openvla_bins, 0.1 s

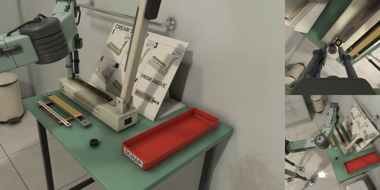R -288 -98 1015, -5 90 44, -8 44 -90, 35. Base. Camera 477, 5 -90 -44

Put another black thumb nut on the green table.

128 128 128 128 137 132 1 128 128 128
